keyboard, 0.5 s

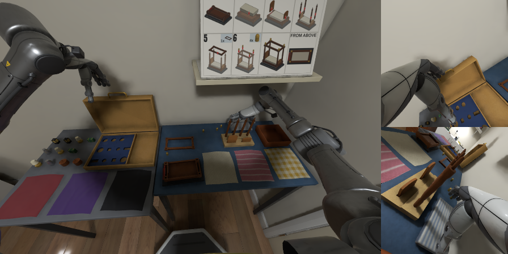R 337 593 606, -1 99 12, -100 0 -6, 104, tips 6 -33 119, 25 136 118, 6 136 119, -11 135 116. L -357 259 458, 0 100 0, 7 0 -100, 104, tips 9 10 133, 25 -112 135, 7 -113 135, -11 -113 131. Base. Head -4 45. Camera 631, 0 71 70, 100 0 0

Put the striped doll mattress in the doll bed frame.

R> f23 s1 q1 thumb 0 -2 0 index 0 -2 3 middle 0 -2 2 ring 0 0 1
